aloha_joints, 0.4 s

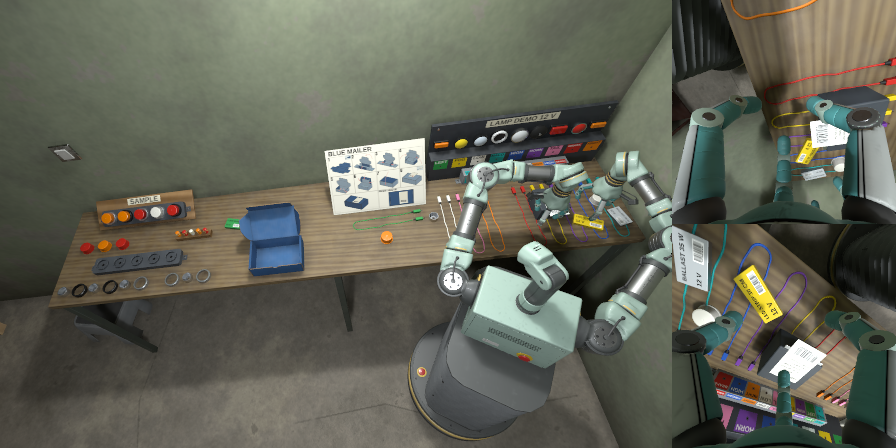R joints 109 23 -93 65 -120 125 55, 595 -168 1001, 0 1 -100, -56 83 1, 102, tips 0 -59 147, 51 29 147, -51 29 147. L joints 116 9 -97 84 -100 110 87, 484 -17 998, 0 1 -100, 66 76 0, 59, tips 0 37 147, 32 -19 146, -32 -19 147. Torso joints 245. Base. Camera -534 223 2238, 45 32 -83, 45 -89 -10
[2.017, 0.153, -1.697, 1.459, -1.750, 1.917, 1.516, 0.41, 0.000, 0.037, 0.147, 0.032, -0.019, 0.146, -0.032, -0.019, 0.147, 1.899, 0.401, -1.624, 1.139, -2.094, 2.187, 0.963, 0.72, 0.000, -0.059, 0.147, 0.051, 0.029, 0.147, -0.051, 0.029, 0.147, 0.245, 0.000, 0.000, 0.000]

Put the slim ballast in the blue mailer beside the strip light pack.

[2.017, 0.158, -1.695, 1.465, -1.750, 1.915, 1.518, 0.41, 0.000, 0.037, 0.147, 0.033, -0.018, 0.146, -0.032, -0.018, 0.147, 1.900, 0.399, -1.624, 1.141, -2.094, 2.188, 0.966, 0.72, 0.000, -0.059, 0.147, 0.051, 0.029, 0.147, -0.051, 0.029, 0.147, 0.245, 0.027, -0.051, -0.036]
